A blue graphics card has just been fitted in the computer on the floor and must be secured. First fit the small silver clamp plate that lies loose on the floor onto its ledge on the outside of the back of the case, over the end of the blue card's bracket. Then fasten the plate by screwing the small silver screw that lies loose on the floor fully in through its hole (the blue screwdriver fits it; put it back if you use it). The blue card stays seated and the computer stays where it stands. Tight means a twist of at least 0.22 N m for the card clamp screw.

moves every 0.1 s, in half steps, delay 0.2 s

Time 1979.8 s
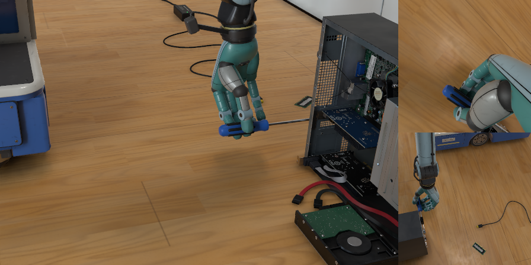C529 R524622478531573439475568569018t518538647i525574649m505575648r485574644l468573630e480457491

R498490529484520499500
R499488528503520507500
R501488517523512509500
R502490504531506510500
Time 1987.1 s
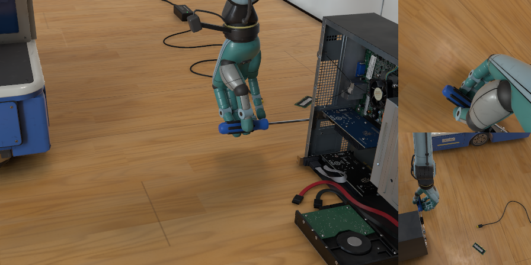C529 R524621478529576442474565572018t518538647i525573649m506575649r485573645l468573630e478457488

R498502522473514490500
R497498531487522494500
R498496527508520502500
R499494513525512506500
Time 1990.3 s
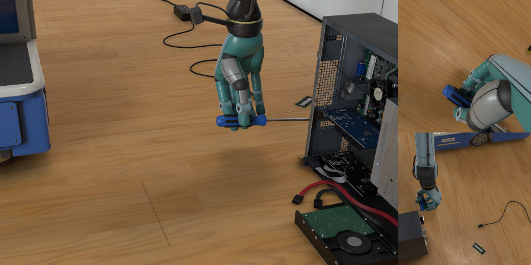C529 R523620482519583447477556580018t518538647i525573649m504575648r485573644l468573630e478456485

R507510474524482496500
R507512474504480490500
R504510486484486488500
R502506497472494488500
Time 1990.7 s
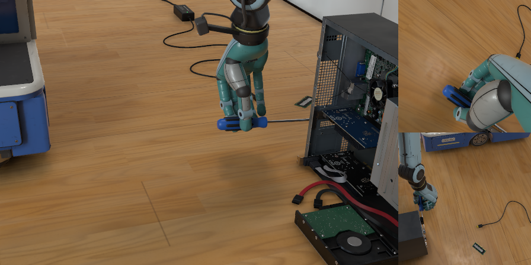C529 R524621479522589461472544585018t518538647i525573649m504575648r485573644l468573630e476458477

R500504504468498487500
R500502507470500488500
R498496518475508494500
R498488529485518502500
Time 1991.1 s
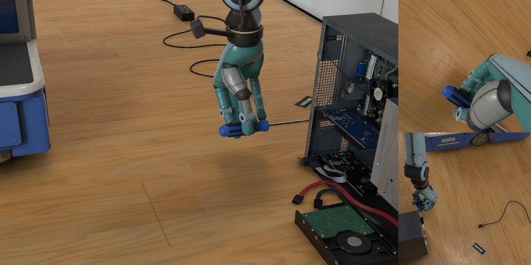C529 R524622478528581449473558577018t518538647i525573649m504575648r485573644l468573630e477457483

R498484529499520509500
R500486519514516511500
R501490506529508511500
R502494497536504510500
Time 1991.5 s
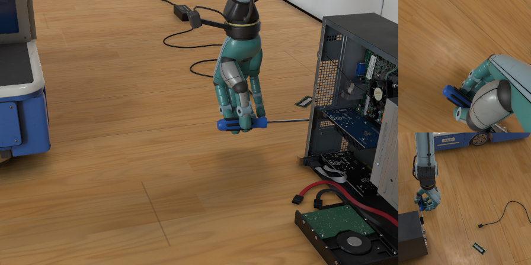C529 R523620481523579443477561576018t518538647i525573649m504575648r485573644l468573630e478457488

R505498489538496507500e502506436
R506506478529486499500
R507512474512482491500
R504512482491484488500
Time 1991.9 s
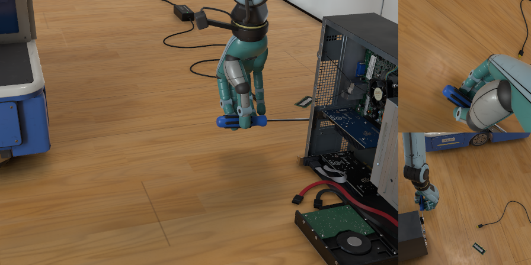C529 R523620481518588457475547585018t518538647i525573649m504575648r485573644l468573630e478456481

R504508490475492487500
R502504501470496488500
R500502504470500488500
R499500509474502489500
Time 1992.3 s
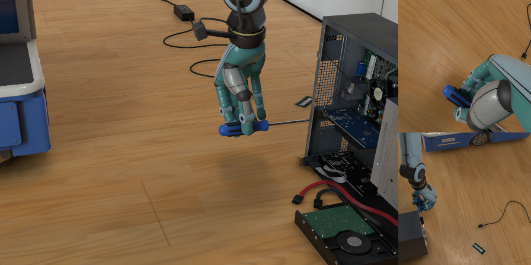C529 R524622478526585454472553580018t518538647i525573649m504575648r485573644l468573630e479457480

R501496514483506494500
R500492519488510500500
R501492514t499516495i499488495m501495498r500499500
R501494510
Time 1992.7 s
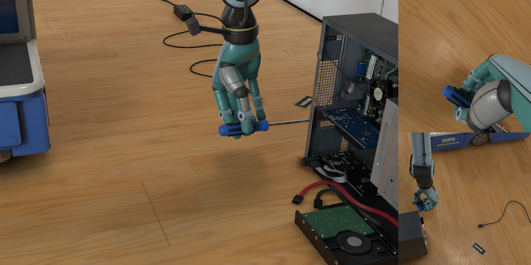C529 R524621479528578444475562574018t518538647i525573649m504575648r485573644l468573630e479456487

hold
hold
hold
R502492504500502504500
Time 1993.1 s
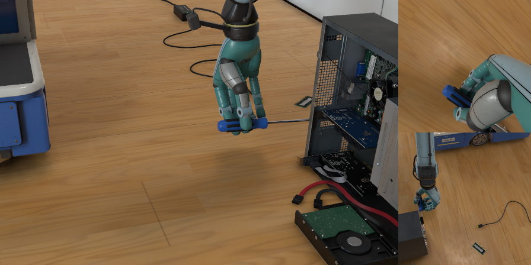C529 R524621480526577442477563574018t518538647i525573648m505575648r485574644l468573630e479456488

R502486504499504509500
R503484502510504514500
R503486499522504514500
R503490495534504514500
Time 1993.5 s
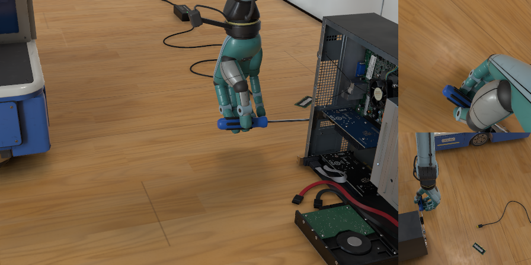C529 R523619481523578442475562574018t518538647i525573648m505575648r485574644l468573630e480455488

R503496495540502511500
R504510490538498500500
R502524489527494486500
R499526490505494480500
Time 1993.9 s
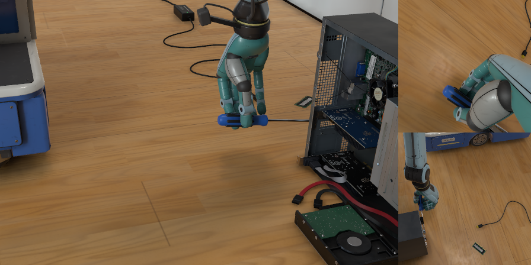C529 R523619480517588457473547584018t517538647i525573648m505575648r485574644l468573630e480456480

R500520496484496481500
R500510500473498486500
R500504504472500488500e518490547
R500502504475500491500
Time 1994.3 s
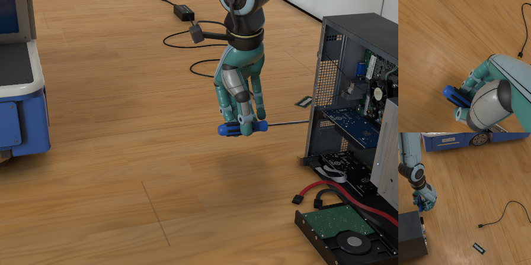C529 R524623479525587458475548584018t518538647i525573648m505575648r485574644l468573630e479457478

R500500504479500492500
R501494510482502498500
R502480515485506509500
R503470514493508519500
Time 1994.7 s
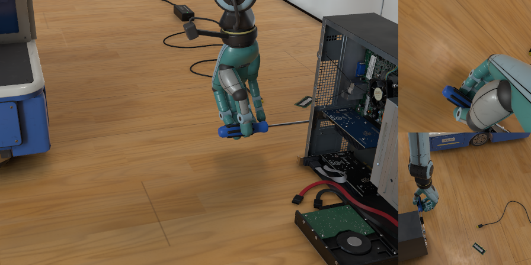C529 R524623479530579446477561576018t517538647i525573648m505575648r485574644l468573630e481456485

R503472507506506520500r500497499
R504480500522504518500
R503490495534504514500
R504494493538502511500
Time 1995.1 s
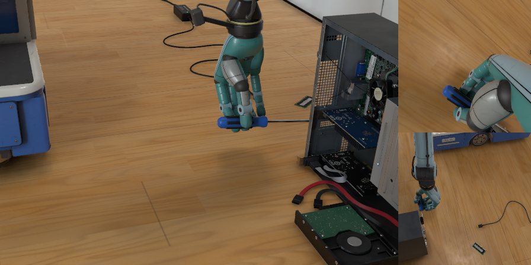C529 R523619480521581445474558577018t517538647i525573648m505575648r485574644l468573630e482454486

R506500487532494506500
R505506480518488497500
R503508483496486491500
R501508491479492489500
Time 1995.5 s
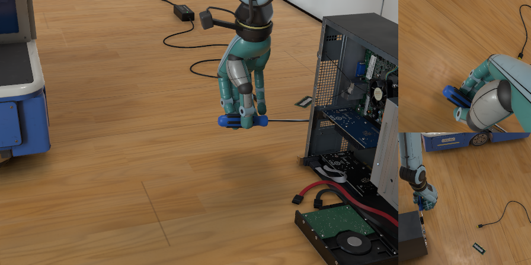C529 R524619480518590460471544585018t517538647i525573648m505575648r485573644l468573630e482455478

R499504502470496488500
R499502506467498489500
R498502511472500488500
R498504515481506488500t500517495i500489497
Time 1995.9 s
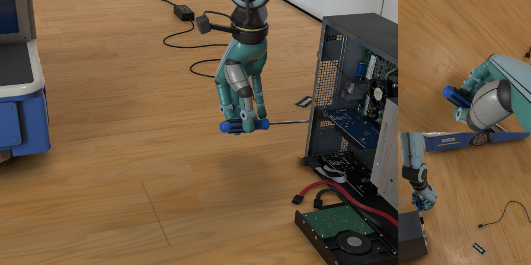C529 R524620478524583450470555578018t517538647i525573648m505575648r485573644l468573630e482455482

R497504520489510491500
R498504515
R499502509499506497500
hold
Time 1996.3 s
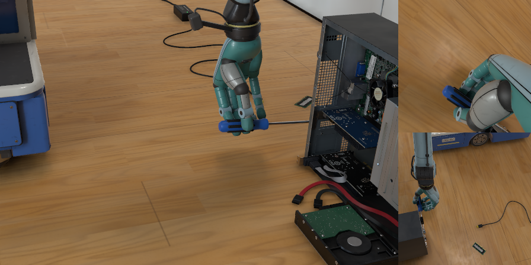C529 R524621480526578443476563574018t517538647i525573649m505575648r485574644l468573630e482455488

hold
R502498501
hold
hold
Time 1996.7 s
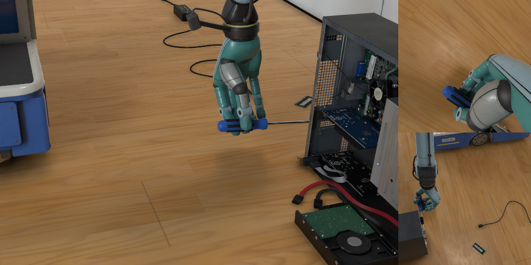C529 R524621480526578442477563574018t517538647i525573649m505575648r485574644l468573630e482455488

hold
R503498502
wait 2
R498498499
R495498497
hold
R494500499
hold
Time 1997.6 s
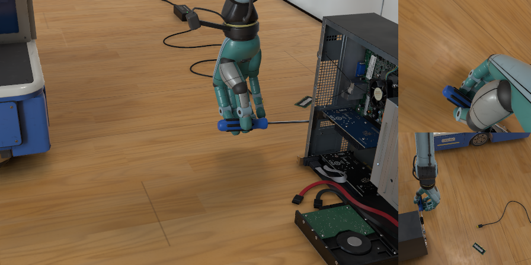C529 R523621480526578443477563574018t518538648i525573649m505575648r485573644l468573630e482455488

hold
hold
hold
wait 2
R499498502
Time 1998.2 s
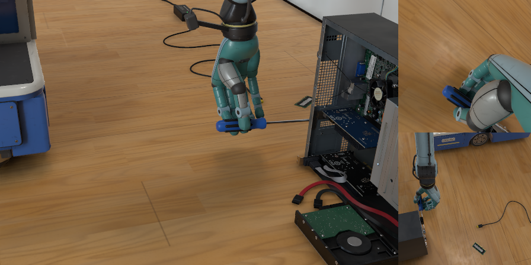C529 R523621480526578443477563574018t518538648i525573649m505575648r485573644l468573630e482455488

hold
hold
hold
R500498500
hold
R500496500t501517495r501497499
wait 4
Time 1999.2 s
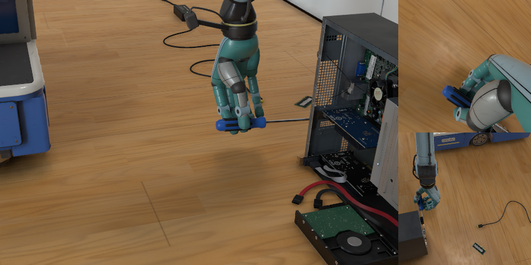C529 R523620480526578443477563574018t518538648i525573649m505575648r485573644l468573630e482454488

R499500502
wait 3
R500502500
hold
R503502502
R508500502
hold
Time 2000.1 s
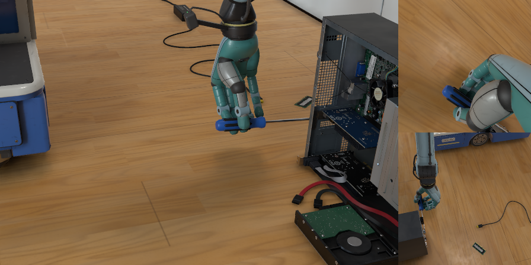C529 R523621480526578443477563574018t518538648i525573649m505575648r485573644l468573630e482455488

hold
hold
hold
hold
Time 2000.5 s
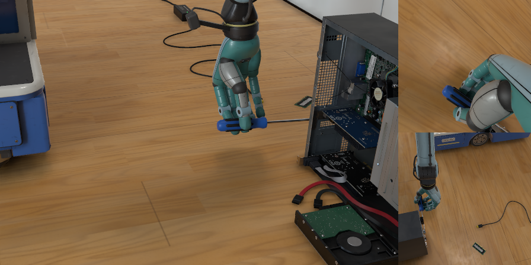C529 R523621481526578443477563574018t518538648i525573649m505575648r485573644l468573630e482455488

R503500499499498497500
R504502500500498496500
hold
hold
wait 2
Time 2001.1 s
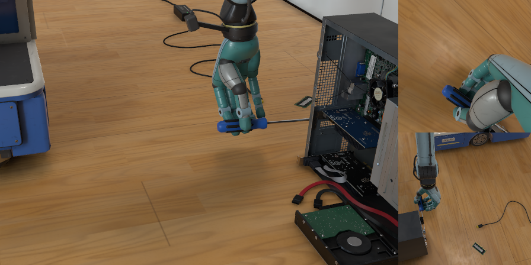C529 R523621480527577443477563574018t518538648i526573649m505575648r485573644l468573630e482455488

R503502507502504497500
R501506510504508493500
R499506509508508495500
R501502506511506497500
R503500499514502499500
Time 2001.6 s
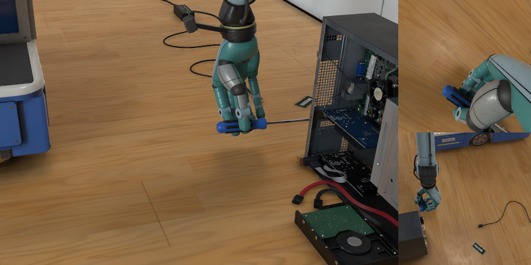C529 R523622482527578443481562576018t518538648i526573649m505575648r485573644l468573630e482456489

R504498498517500503500e506496471
R504498498520500503500e505498465
R505496496526500507500e501502453
R506494494532498508500r500498500e496506441
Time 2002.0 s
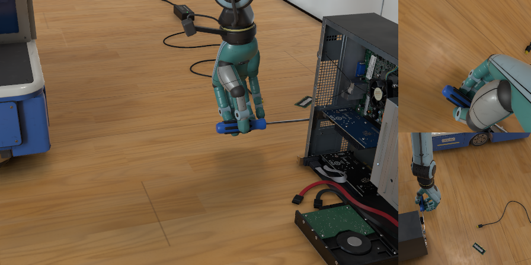C529 R523622482526582449480556581018t518538648i526573649m505575648r485573644l468573630e482455485

R511486486527490514500
R514478478514484516500
R512480481491484511500
R507488488476490501500
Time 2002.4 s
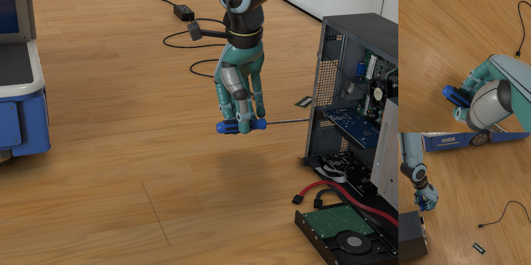C529 R523621481522590461474543586018t519538648i526573649m505575648r485573644l468573630e482456478

R503496499466494493500
R502500504464498490500
R501502510470500488500
R499506513481506486500
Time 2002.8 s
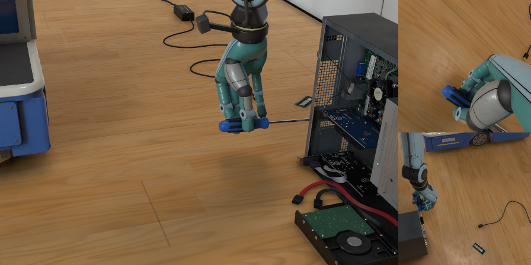C529 R524620479524583451470555578018t518538648i526573649m505575648r485573645l468573630e483454483

R499508516491508488500
R500506512
hold
hold
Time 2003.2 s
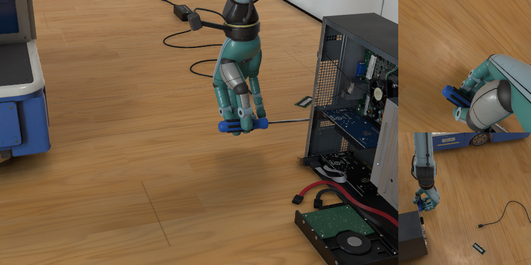C529 R524621480527578443476563574018t518538648i526573649m505575648r485573645l468573630e482455488

hold
hold
R502502508500506496500
R501506514502510492500
R500506512508510495500
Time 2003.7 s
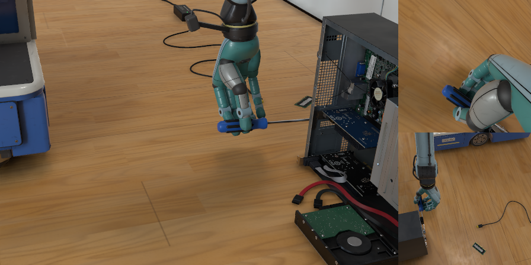C529 R524621480527577443477563574018t519538648i526573649m505575648r485573645l468573630e482455488

R501502506513506498500
R503498499516502501500
R504498498520500503500
R504498498523500505500t499517495m500496499r500497499
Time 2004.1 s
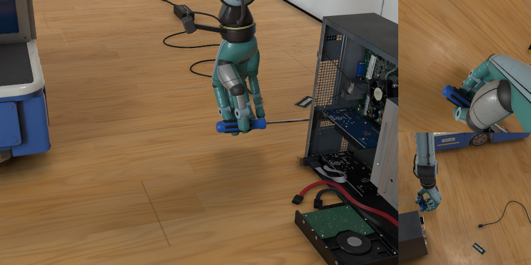C529 R523622482526580446481560578018t518538648i526573649m505575648r485573645l468573630e482455487

R505496496531500507500
R507492493531496510500
R510484483522488514500
R512480477506482513500
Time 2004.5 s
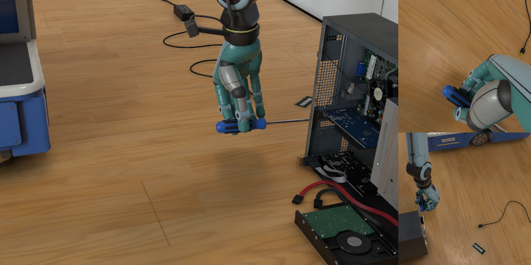C529 R523622482523587457479548585018t518538648i525573649m505575649r485573645l468573630e481455480

R510484480487484506500
R506492490473490498500
R504498500468496492500
R501500506467498489500
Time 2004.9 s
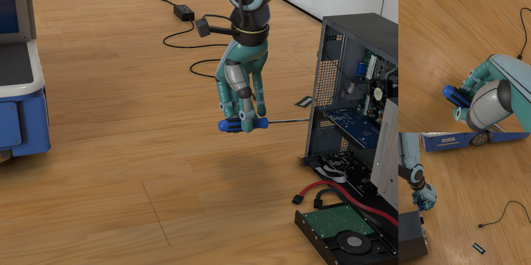C529 R524620479523588457470548582018t518538648i526573649m505575649r485573645l468573630e482455479

R500502512472502488500
R499506516484506488500
R498508518493510489500
hold
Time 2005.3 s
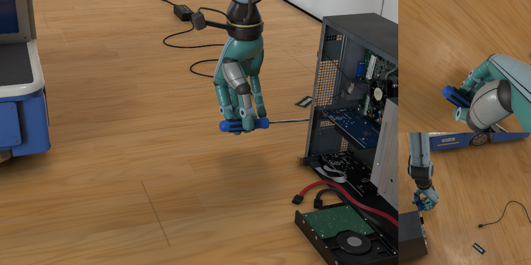C529 R524620479527579445473561574018t518538648i526573649m505575649r485573645l468573630e482454486

hold
hold
hold
hold
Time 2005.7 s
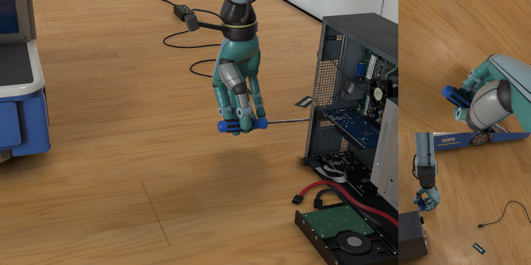C529 R524621480527578443478563575018t518538648i526573649m505575649r485573645l468573630e482455488

R504496509499504502500
R503492514500508504500
R502490513507510507500
R504490505516508508500
R506492499524504507500
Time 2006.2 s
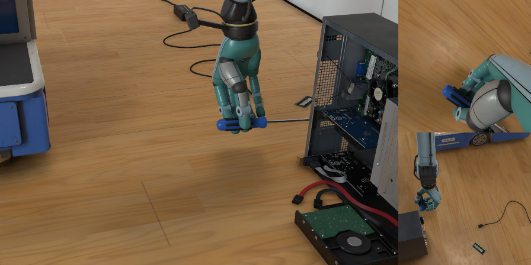C529 R523620482524578443478562575018t518538648i526573649m505575649r485573645l468573630e482455489

R505494496532502508500
R506496494537500509500
R509504482532490501500
R510512473520482494500
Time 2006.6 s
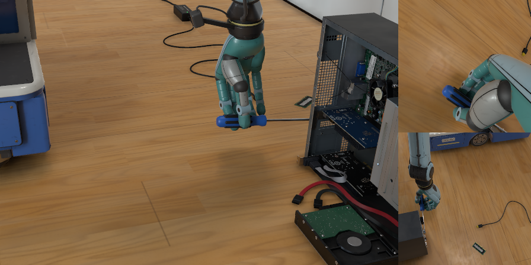C529 R523620482519586453477550583018t518538648i525573649m505575649r485573645l468573630e482454482

R507514476500482488500
R506510487481488486500
R504504498472494488500
R502502504472498488500
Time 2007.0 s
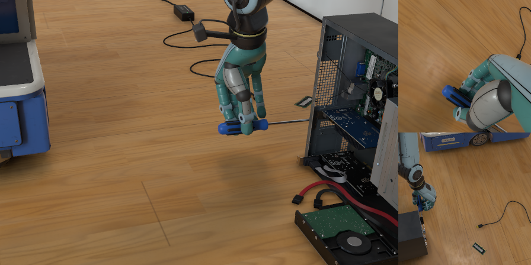C529 R524622479526588459472547584018t518538648i526573649m505575649r485573645l468573630e481456477

R502500504476500490500
R503500507477500491500
R502496513484504495500
R500492519488510500500
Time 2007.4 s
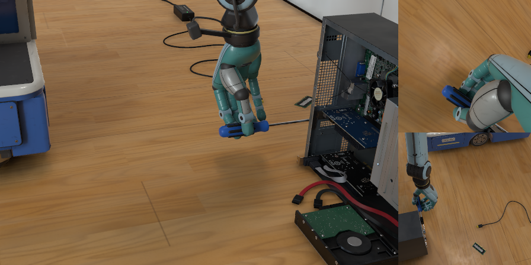C529 R524622478530580448474559576018t518538648i526573649m505575649r485573645l468573630e482455484

R501490517494510501500
hold
hold
hold
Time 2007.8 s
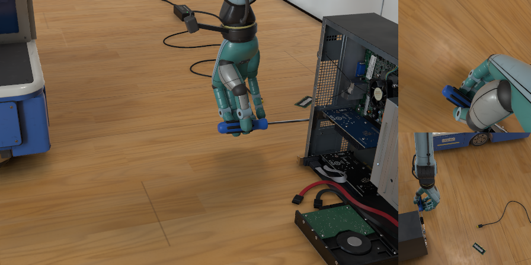C529 R524621480528577443477563574018t518538648i526573649m505575649r485573645l468573630e482455488

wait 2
R504500509501506498500
R502500513501512498500
R502500513507512500500
R503498507513508501500
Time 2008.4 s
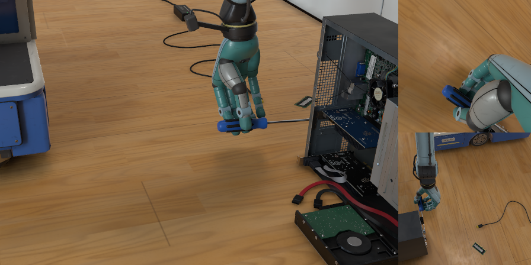C529 R523621481527577443478563575018t518538648i526573649m505575649r485573645l468573630e482455489

R504496500518504504500
R504496498523500505500
R505496496531500507500
R507496493535498508500
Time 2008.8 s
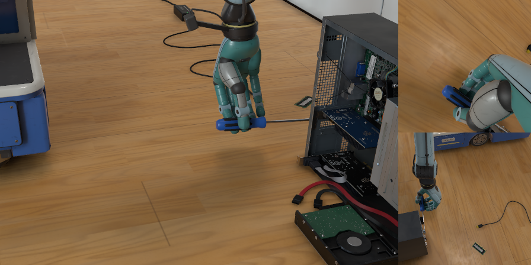C529 R523621482523581446481558579018t518538648i526573649m505575649r485573645l468573630e482454486

R510494480528488508500
R512494470516478505500
R510494476493480500500
R507498485478486494500
